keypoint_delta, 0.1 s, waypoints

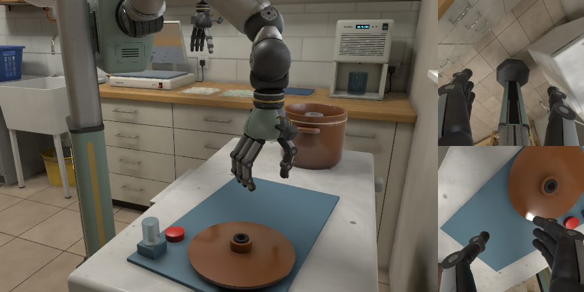R 95 293 668, 0 100 0, -90 0 -43, 77, tips 0 -48 145, 23 46 146, 0 47 146, -23 46 146. L -67 90 1563, 0 100 0, 44 0 -90, 126, tips 0 76 145, 23 -74 147, 0 -74 147, -23 -74 147. Base. Camera 1269, 0 32 95, 100 0 0

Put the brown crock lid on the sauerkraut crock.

R460520430505500499495500501t500500500i500500500m500500500r500500500 L500500500500500501500500501 B500500501
